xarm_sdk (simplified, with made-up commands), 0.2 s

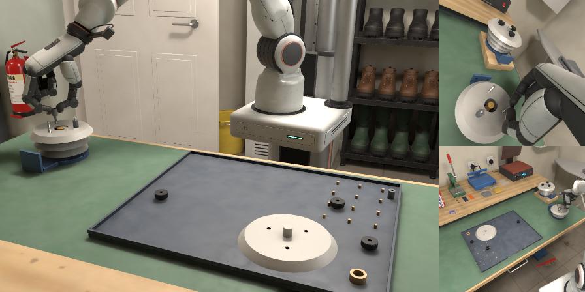R 621 -361 926, 2 -3 -100, 86 -51 3, 0, tips 24 51 154, 26 80 156, 9 63 92, -15 59 82, -31 59 74. Base. Camera 1359 528 1263, -81 -46 -36, -50 87 0
arm.set_servo_cartesian([621.1, -360.8, 926.2, 178.0, 0.9, 59.2])
arm.set_gripper_position(0)
arm.move_thumb(24.4, 50.6, 153.9)
arm.move_index(25.8, 80.1, 156.5)
arm.move_middle(9.1, 62.7, 91.6)
arm.move_ring(-14.5, 59.5, 81.7)
arm.move_little(-30.8, 58.7, 73.9)
base.move(0.0, 0.0, 0.0)

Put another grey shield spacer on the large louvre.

arm.set_servo_cartesian([620.6, -360.9, 915.2, 178.0, 0.9, 59.2])
arm.move_thumb(25.0, 53.7, 152.8)
arm.move_index(26.9, 76.8, 154.8)
arm.move_middle(9.0, 62.2, 92.3)
arm.move_ring(-14.8, 59.2, 81.9)
arm.move_little(-30.0, 58.2, 74.3)
